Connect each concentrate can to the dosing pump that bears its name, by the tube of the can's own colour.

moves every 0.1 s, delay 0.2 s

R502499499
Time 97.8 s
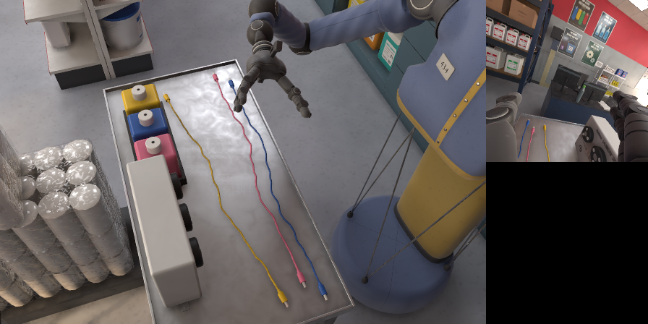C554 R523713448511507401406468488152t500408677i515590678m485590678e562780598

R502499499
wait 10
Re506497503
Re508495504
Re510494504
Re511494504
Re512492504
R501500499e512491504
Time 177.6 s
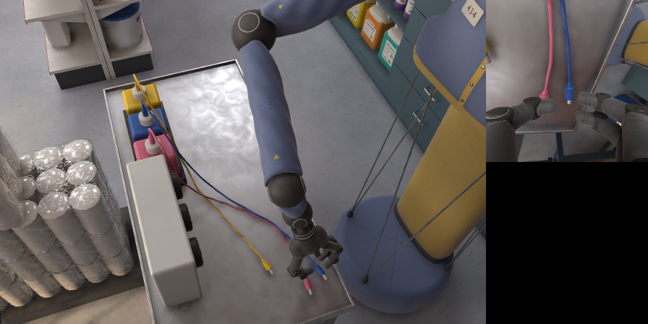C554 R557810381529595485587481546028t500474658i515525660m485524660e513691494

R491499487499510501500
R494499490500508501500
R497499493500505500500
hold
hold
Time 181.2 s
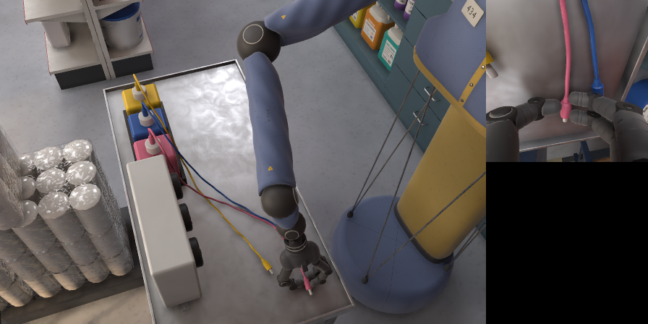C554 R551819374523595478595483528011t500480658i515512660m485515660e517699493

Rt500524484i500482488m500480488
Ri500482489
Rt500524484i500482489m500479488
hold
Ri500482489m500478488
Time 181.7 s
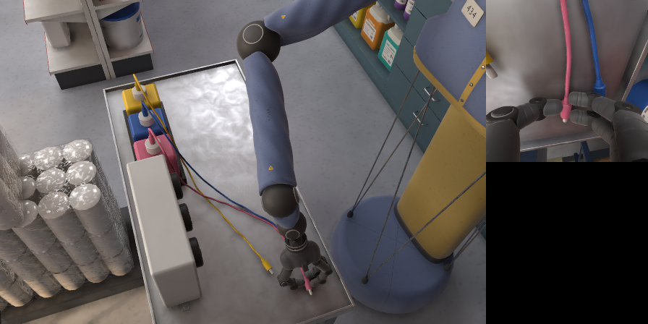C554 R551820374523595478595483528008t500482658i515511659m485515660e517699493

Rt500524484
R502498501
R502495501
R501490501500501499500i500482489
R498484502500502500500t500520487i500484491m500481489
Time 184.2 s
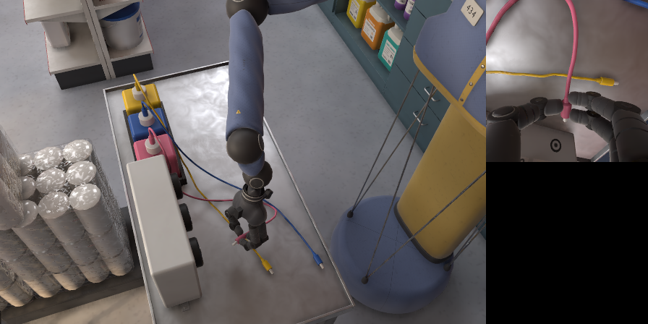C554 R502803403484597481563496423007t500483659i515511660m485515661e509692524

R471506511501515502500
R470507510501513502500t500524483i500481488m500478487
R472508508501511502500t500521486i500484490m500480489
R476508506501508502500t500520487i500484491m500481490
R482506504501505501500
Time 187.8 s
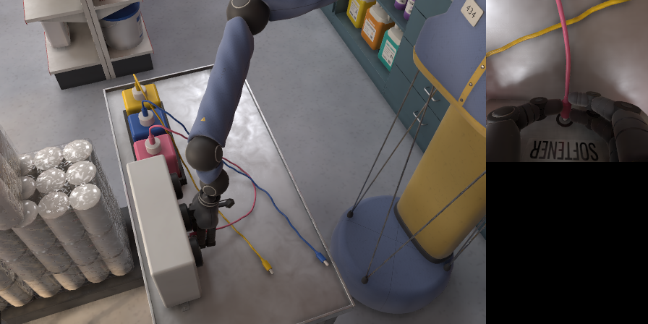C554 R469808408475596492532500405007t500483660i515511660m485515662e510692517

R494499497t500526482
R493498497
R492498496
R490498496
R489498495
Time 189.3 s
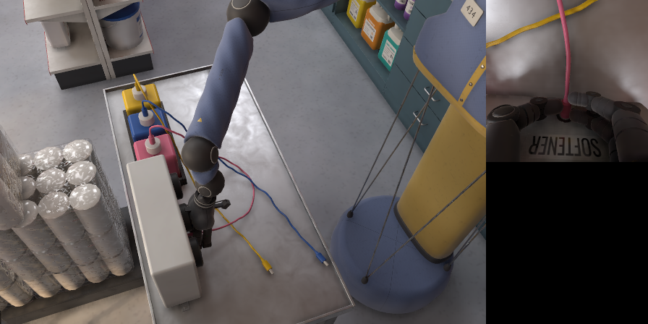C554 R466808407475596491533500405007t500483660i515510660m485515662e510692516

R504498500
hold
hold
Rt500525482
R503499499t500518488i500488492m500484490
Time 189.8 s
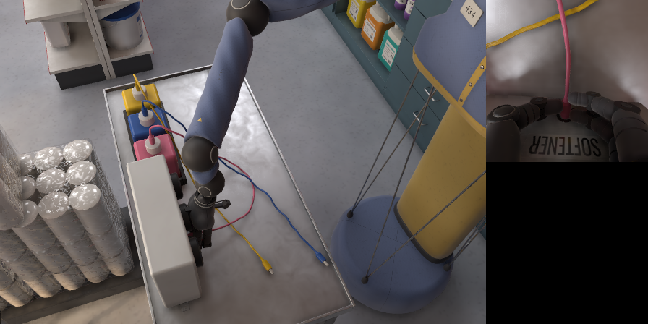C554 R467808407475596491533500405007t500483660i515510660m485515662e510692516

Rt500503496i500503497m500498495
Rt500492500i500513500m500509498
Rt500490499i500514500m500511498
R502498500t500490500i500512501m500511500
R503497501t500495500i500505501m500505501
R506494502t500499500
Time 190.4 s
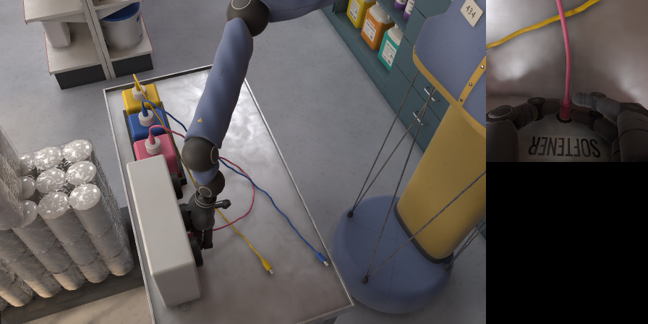C554 R467808407475596491533500406020t500477659i515520659m485520659e510692516

R512488503500498500500t500501500m500499500
R517481505499496499500m500499500
R523475507499492499500t500501500
R527471507500488499500
R529474505500485498500
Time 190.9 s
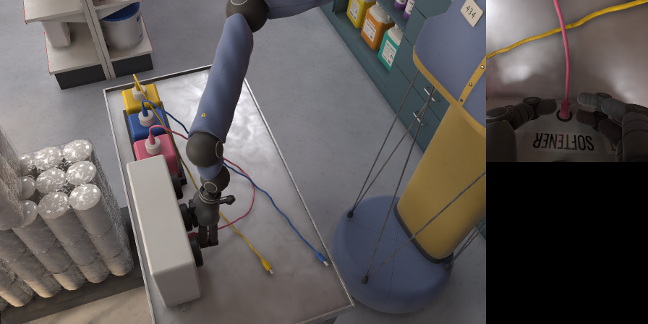C554 R471804408475596490535499406029t500473659i515525660m485525660e509691520

R530481502500483497500e496489514
R531491498500482497500e498494510
R530498495499482498500e500499507
R529502495499482498500
R529503495499481498500
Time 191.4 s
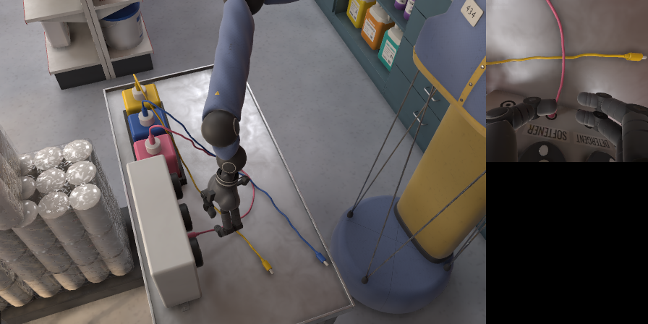C554 R486794410482597483560497420028t500474659i515525660m485525660e507685529

R529502494499481497500
R530502494499482497500
R529502494499482498500
R529503494499482498500
R529503494500482498500
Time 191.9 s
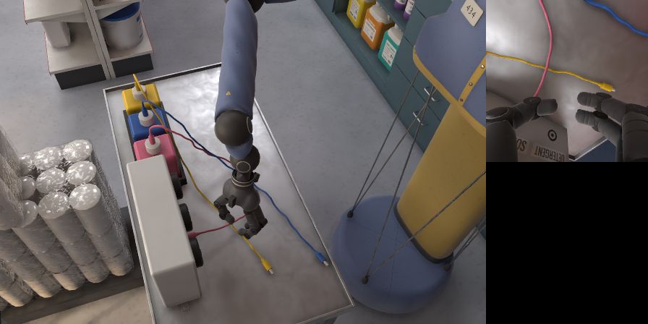C554 R502796407493597478583494444028t500474659i515525660m485525660e507686532

R529503494500482498500
R529502494499481497500
R529502494499481497500e500500493
R529502494499482498500e500500490
R529503493499482498500e500500489
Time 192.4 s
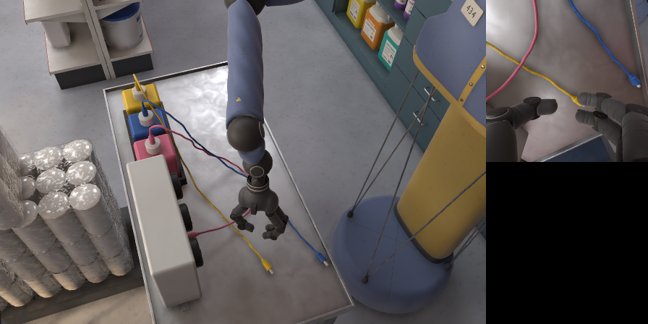C554 R519798404506597476597489479028t500474659i515525660m485525660e508687528

R530504493499482498500
R530503493499482498500
R532505494499482498500
R533507493500482497500
R534509493500482497500
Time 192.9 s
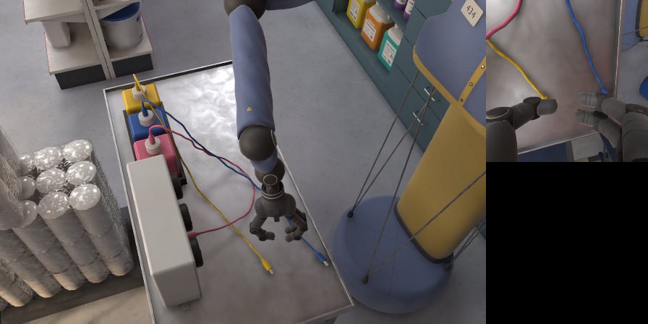C554 R534800401517596478598486513028t500474659i515525660m485525660e508688521

R534509492499482498500
R535510493499481498500
R535509492499482498500
R531508493499484498500
R528507494500486499500
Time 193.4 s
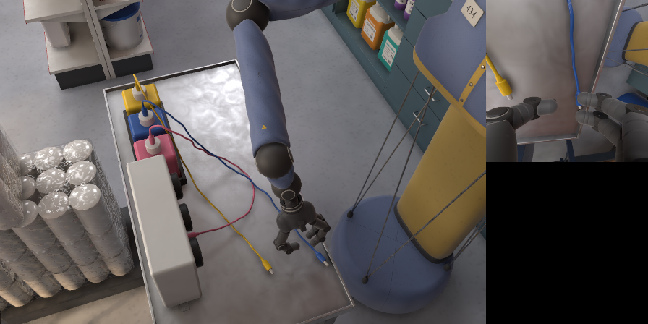C554 R551805397526595485589482542028t500474659i515525660m485525660e510691512

R520504496500490499500
R513502497500494499500
R505501499
R502499499500499500500
hold
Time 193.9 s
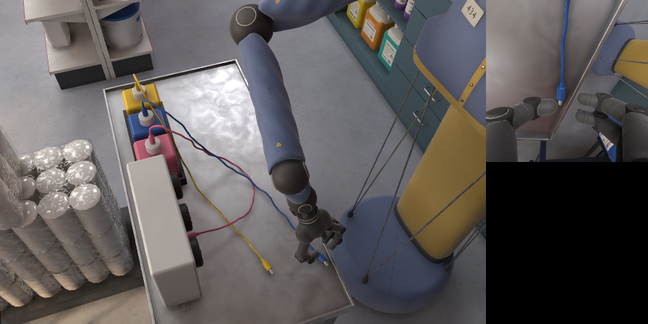C554 R563809395532594491576480561028t500474659i515525660m485525660e512693502

hold
R500502500502501503500
R498504500505501506500
R495506500509501510500e504490468
R493508500511501512500e506487460
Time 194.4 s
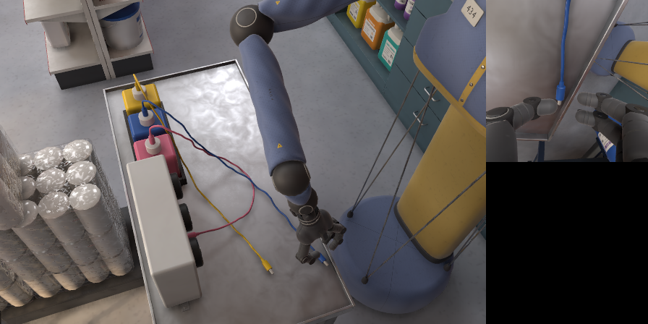C554 R563809395530595491577481561028t500474659i515525660m485525660e512692501

R494508499510501511500
R495508500508501509500
R498509501505501506500
R500510500
R501509500
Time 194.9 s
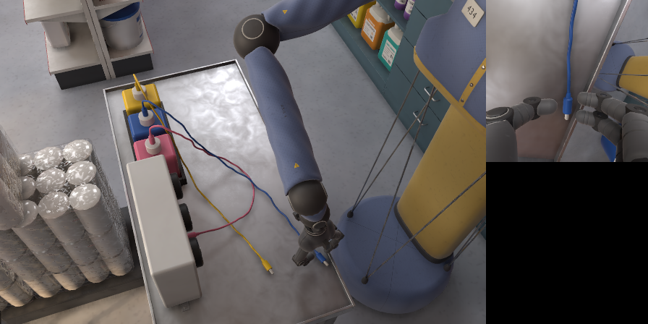C554 R559814395514599506581485557028t500474659i515525660m485525660e515688485

R501507500
R499504498
R496501496
R493500494
R492500493
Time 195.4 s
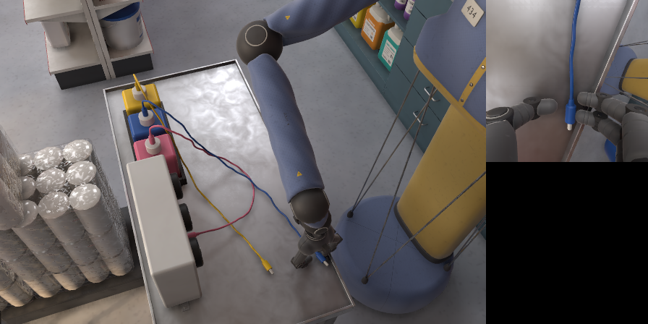C554 R558818395511599508581486556028t500474659i515525660m485524660e517690482

R493500493498500498500
R496500494495500496500
R499500496491501492500
R502499497489501489500
R504499498488501488500
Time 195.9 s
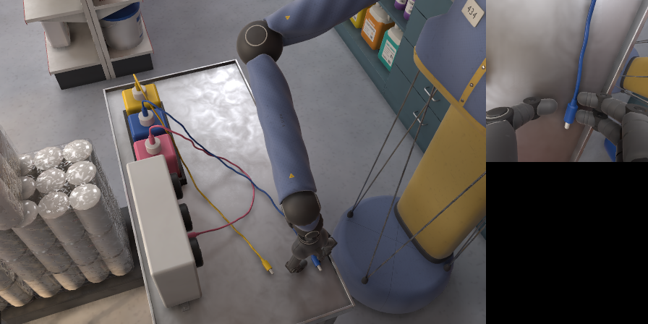C554 R554819392514599505581485557028t500474659i515525660m485525660e517691483

R504500498489501489500
R503500498492501493500
R503501498496501497500
hold
R501501500499500499500
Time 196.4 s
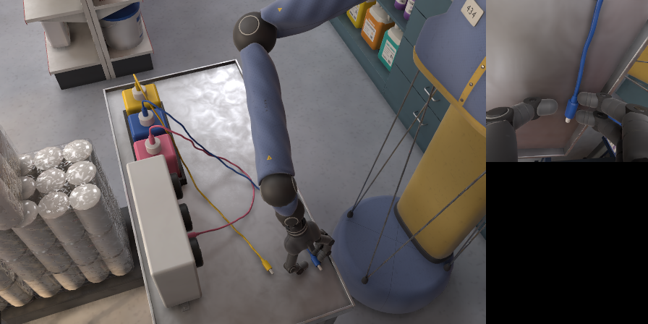C554 R556819391532594487579481559028t500474658i515525660m485525660e514697501

hold
Rt500499502
Rt500498502
Rt500503501i500495500m500495500
R501501501
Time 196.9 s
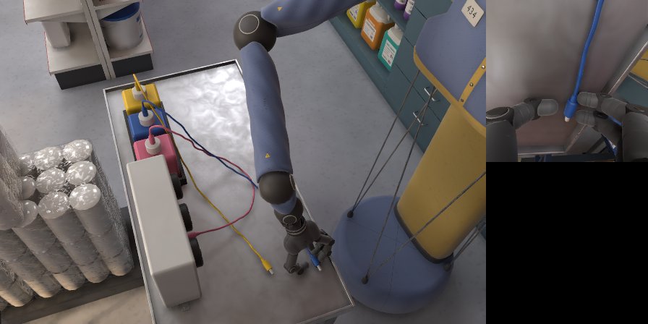C554 R555819390533593485579482559027t500475658i515525660m485525660e514698502

R501502501t500504501i500495500m500495500
Ri500494500m500495500
Rt500502501i500495500m500495500
Rt500502501i500494500m500495500
Rt500503501i500495500m500495500
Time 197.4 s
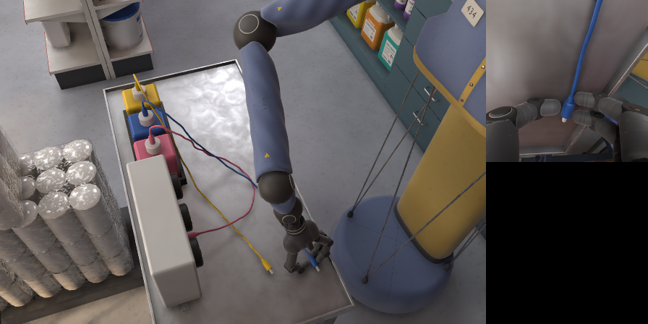C554 R555819391533593485579482559016t500480658i515519660m485518660e514698503

Rt500503501i500495500m500495500
Rt500498500i500501500m500495500
Rt500507496i500493496m500493496
Rt500516490i500486492m500486491
Rt500524485i500479489m500480487
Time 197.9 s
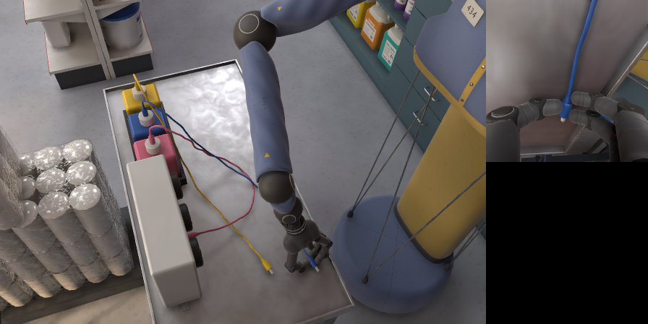C554 R555819391533593485579482559010t500481659i515515660m485514661e514698503

hold
Rt500524485m500478487
Rt500524484
R502500500i500482490
R503497501
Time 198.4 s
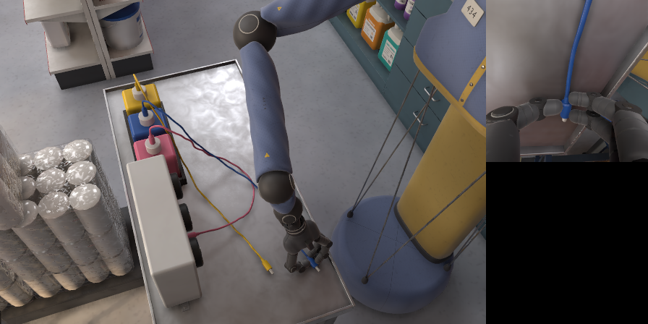C554 R555819391533593485579482559008t500482659i515511659m485514661e514698503

R502492501501500500500
R500486500501502500500
R497482499501505501500t500521486i500485491m500480489
R493481500501509501500t500519489i500487493m500482491
R488481500501513501500
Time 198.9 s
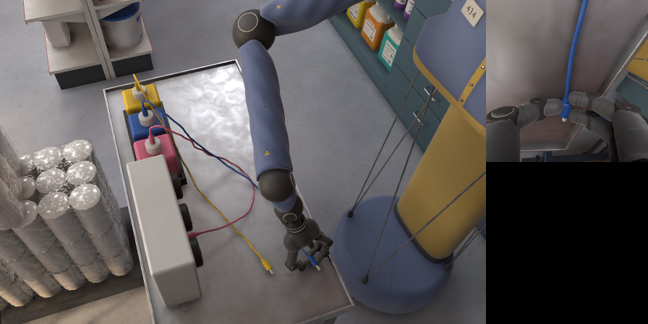C554 R555816391532594485580481557007t500482659i515511659m485514661e513696504

R484481501502516501500t500519488m500482490
R483482500502518501500t500521487i500485492m500481489
R482483499502519502500t500523485i500483490m500479487e496494514
R482484500502519502500t500525483i500481489m500477486e496494512
R482484499501519502500t500526482i500480488m500476485e497495511
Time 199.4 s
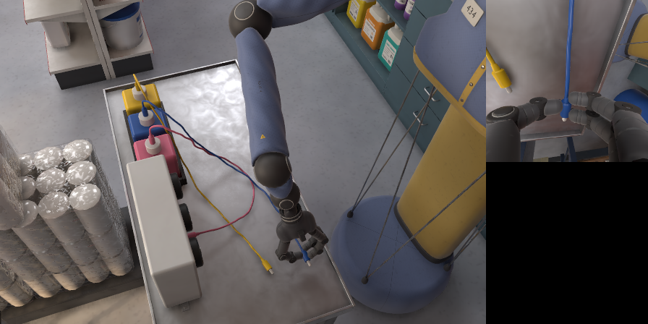C554 R547806391525595480593482532007t500482660i515511660m485514662e511693512

R482486500501519502500t500526481
R481489500502519502500
R480493498502519502500t500524483i500482489m500478486
R478497497502519502500t500526481i500480488m500476485
R478501497502519502500t500525482i500481488
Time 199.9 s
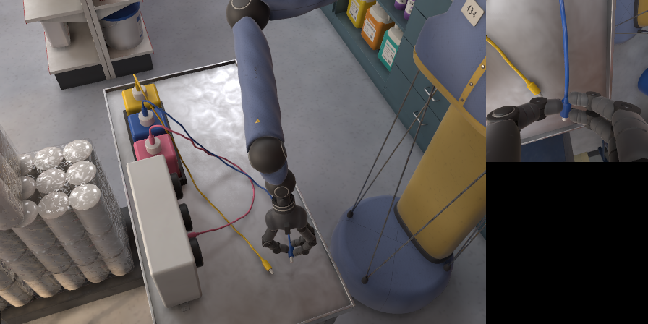C554 R537800391515596475599485501007t500482660i515510660m485514662e509691516

R477502496502519502500t500522485i500484490m500479488
R478502496502519503500t500520487i500486492m500481489
R478502497502519503500
R478503497501519502500t500522485i500484490m500480488
R478503496501519502500t500520487i500486491m500482489
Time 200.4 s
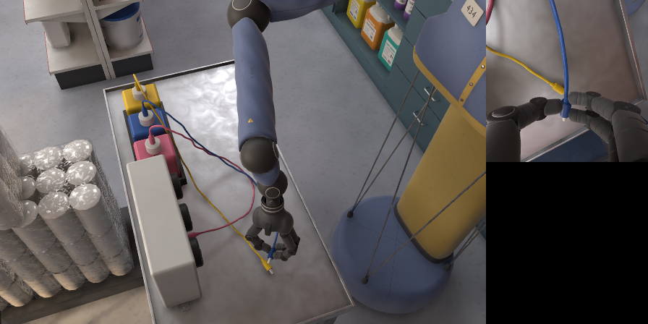C554 R524800389502597475593489465007t500482660i515511660m485514662e510692516

R477502496502519503500i500486492
R477501496502519503500t500522485i500484490m500480488e501500488
R477502497502519502500t500524483i500482489m500478486e501500488
R477502497502519502500t500522485i500484490m500480488
R477503496502519502500t500520487i500486492m500481489
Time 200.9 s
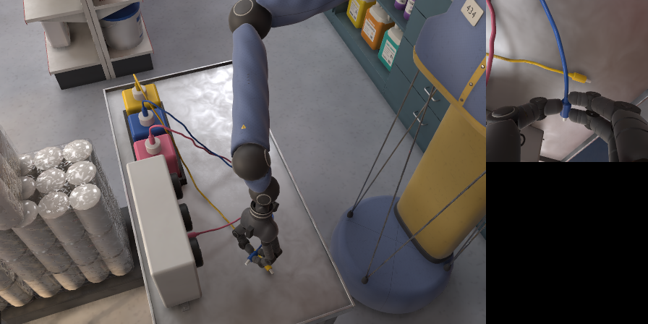C554 R511802388491597479575493435007t500482660i515511660m485514662e511694512

R477503496502518503500t500522485i500484490m500480488
R476504496502517503500t500521486i500485491
R475506495501516502500t500523484i500483490m500479487
R475508495501513502500t500521486i500485491m500481489
R476509495501510502500
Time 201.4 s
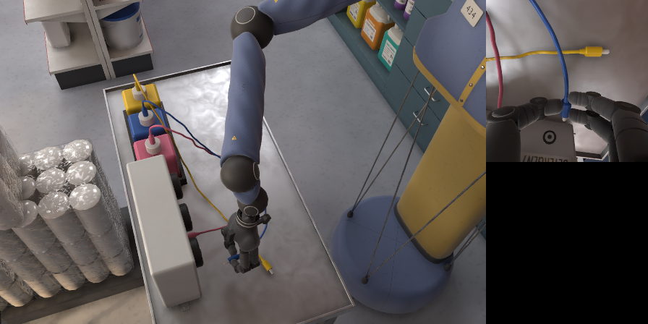C554 R497804386481597487549497413007t500482660i515511660m485514662e513695504

R481507496501508502500t500523484i500483490m500479487
R487505498500505501500t500525482i500481488m500477485
R494502498500503501500t500526481i500480487m500476485
R498500500t500524483i500482489m500478486
Rt500521486i500485491m500481488
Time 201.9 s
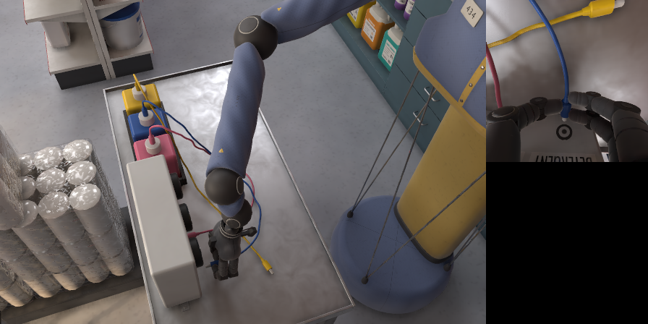C554 R485809385478597492533499405007t500482660i515510660m485514662e515697496

Rt500520487i500486492m500481489
hold
R500499499
R499498498500499501500
R498497497
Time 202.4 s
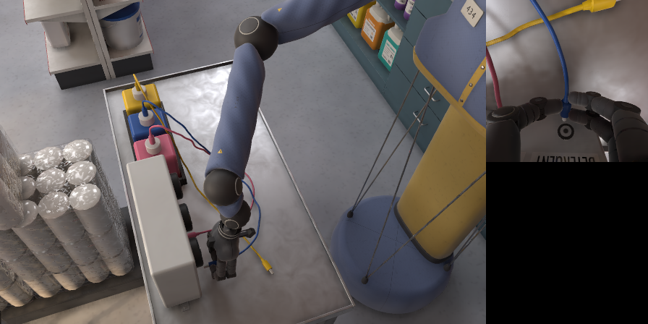C554 R485809384477597492532500405007t500482660i515511660m485514662e515697496

R497497497499499501500
R497498497499499501500
R497498498500499501500
R497497498500499501500
R497497498500499501500
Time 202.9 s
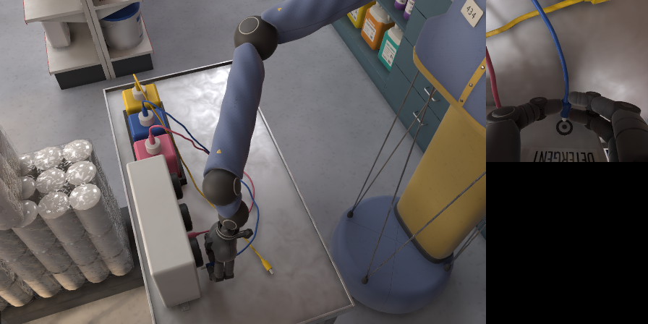C554 R482809383475596491534499406007t500482660i515511660m485514662e515697496

R497498498500499501500
R497498497
R496498497
R496498497
R497499498
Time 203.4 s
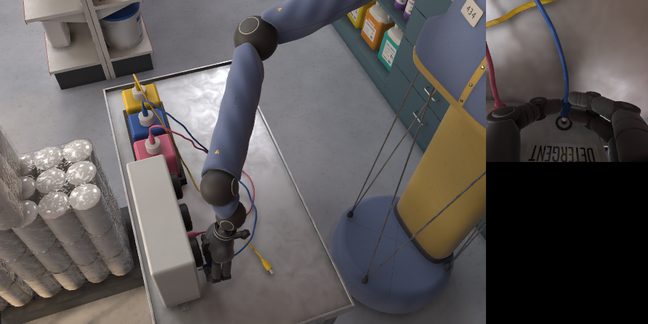C554 R480808382475596490535500406007t500482660i515511660m485514662e515696495

R496499498
R496498498
R495499497t500522485i500484490m500480488e501497495
R495499497t500525483i500482489m500478486e500495495
R494498497t500527481i500480487m500476485e501498495
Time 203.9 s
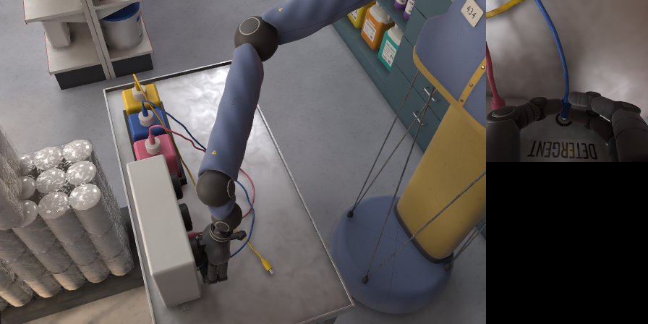C554 R478808381475596490535500406007t500482660i515511660m485514662e515696494

R494499497500500500500e502501495
R494499497e502501495
R492499496e502500494
R491499496e501498493
R489498495
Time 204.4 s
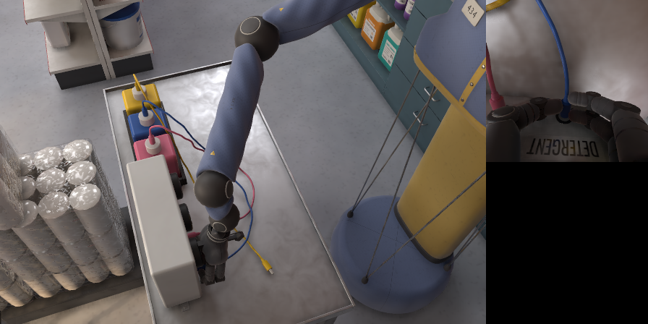C554 R476808381475596490535500406007t500482660i515510660m485514662e515695492

R491499496
R489499495
R487499494
R500500499500500500500
R500499499
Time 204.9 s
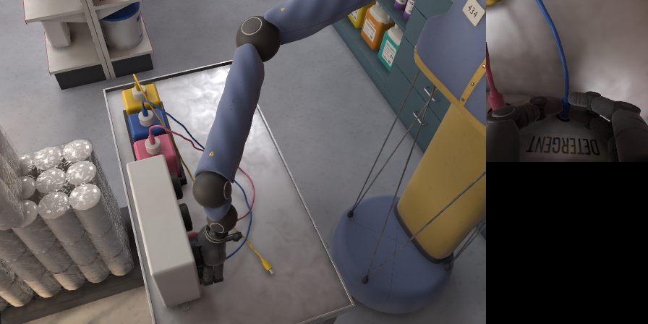C554 R475808381475596490535500406007t500482660i515510660m485513662e516694491

hold
R500499499
hold
R500499499500500500500
hold
R501498499
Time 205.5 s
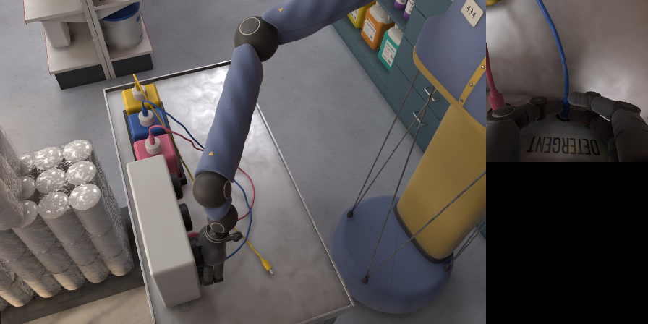C554 R475808381474596490535500406007t500482660i515510660m485514662e515694492

R504498500500500500500
hold
hold
Rt500526481i500482488m500477485
R503499500t500516488i500491493m500487490
Rt500501497i500505498m500502496
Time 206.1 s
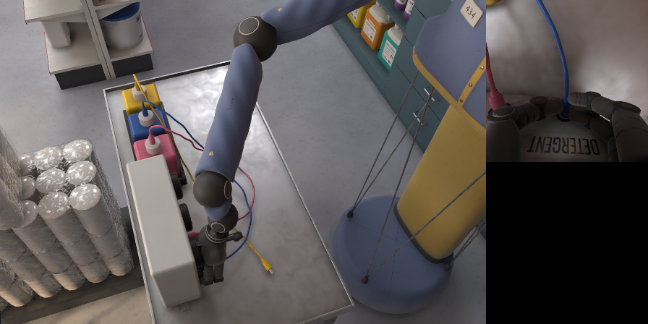C554 R475808381474596490535500406007t500482660i515510660m485514662e515694493

Rt500492499i500514500m500510498
Rt500490500i500514501m500511499
R503498499t500490500m500510500
R504497500t500496500i500504501m500504501
R506495501t500500499m500501500
R510490503500498500500t500501500
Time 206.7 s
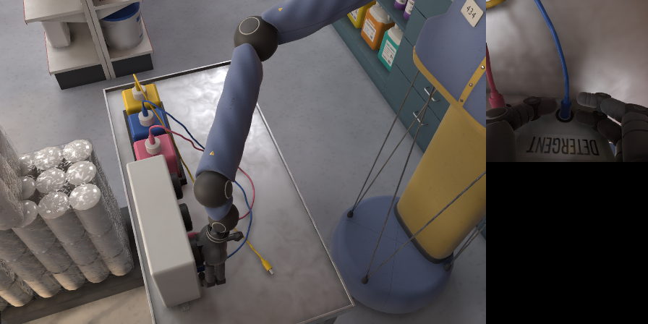C554 R476808381474596490535500406030t500472659i515525660m485525660e515695493

R514486505500495500500t500501500
R516481506500491499500
R517478506500487498500
R518477506499484498500
R518479506499482498500
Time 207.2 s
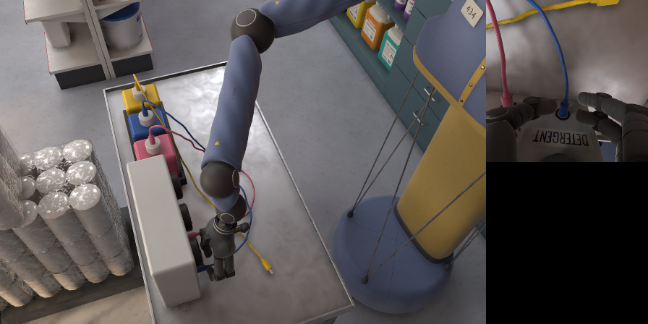C554 R483800383477596486547499412029t500474658i515525660m485525660e512691500

R518484505500481498500e493488515
R517490503500481498500
R516496502499481498500
R515500502499481497500
R515503502500481497500
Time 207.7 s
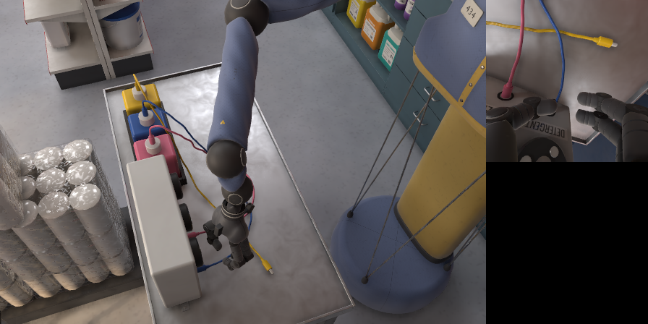C554 R491794385485597480571497430029t500474658i515525660m485525660e509687508

R515503501499481498500
R515503501499481498500
R515503501499481498500
R514503501499481498500
R514504501499481498500
